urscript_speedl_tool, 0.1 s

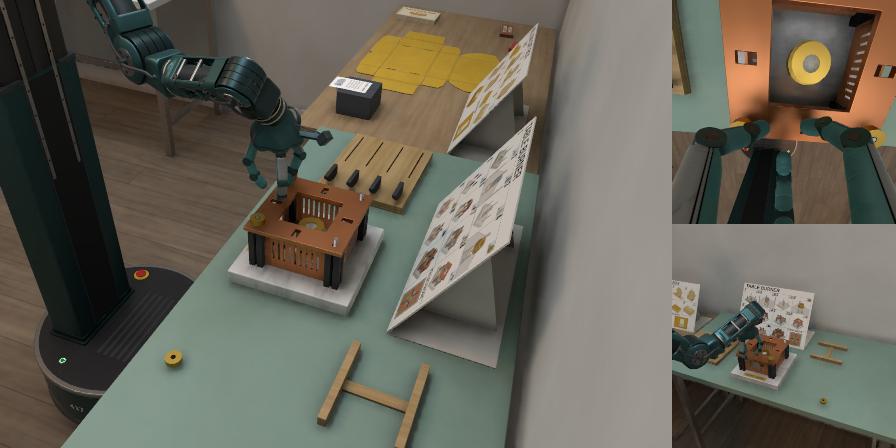R -79 624 906, 0 100 0, -71 1 -71, 41, tips 0 -27 152, 26 15 152, -25 14 152. Base. Camera 768, 3 62 78, 100 -5 0

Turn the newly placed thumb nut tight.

speedl(in_tool([-0.100, -0.053, 0.002, -0.01, -0.04, -0.07]), a=5)
rq_move(183)
set_thumb([0.000, -0.010, -0.001])
set_index([0.000, 0.000, 0.000])
set_middle([0.000, 0.000, 0.000])
set_base([0.000, 0.000, -0.01])
